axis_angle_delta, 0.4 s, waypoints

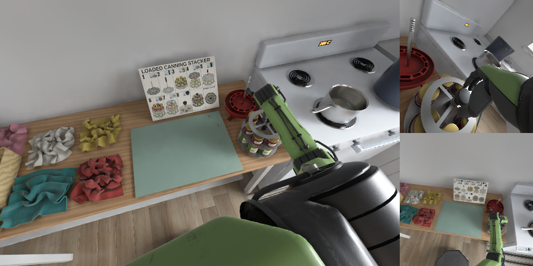R 446 -540 227, -7 -3 -100, 15 -99 2, 50, tips 15 14 125, 24 79 125, 6 79 125, -10 40 66. Base. Head -25 57. Camera 113 -30 887, 49 -23 -84, -42 -91 0

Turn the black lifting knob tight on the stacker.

position: 0.2 0.2 -0.1; rotation: -0.17 0.33 0.93 25.8; gripper: 3.7; thumb: 0.0 0.8 -0.1; index: 0.0 -0.7 0.0; middle: 0.0 -0.7 0.0; ring: 0.0 0.0 0.0
base: 0.0 0.0 0.0
